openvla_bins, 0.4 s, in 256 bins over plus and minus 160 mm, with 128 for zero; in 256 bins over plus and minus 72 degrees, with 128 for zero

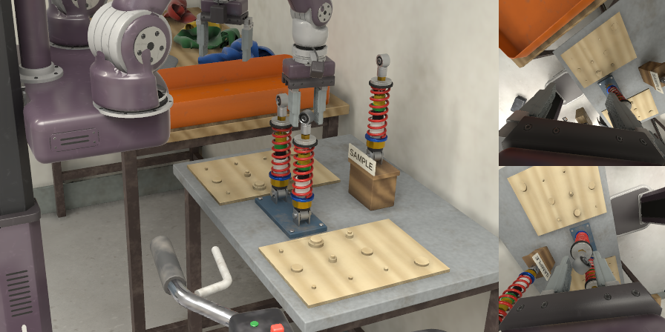R 115 -97 1597, -2 91 42, -96 11 -26, 41. L -56 -257 1781, -1 90 43, 94 15 -31, 94. Base. Camera 840, 1 -90 -43

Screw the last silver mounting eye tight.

128 128 128 130 76 103 4 128 128 128 128 128 128 255 128 128 128
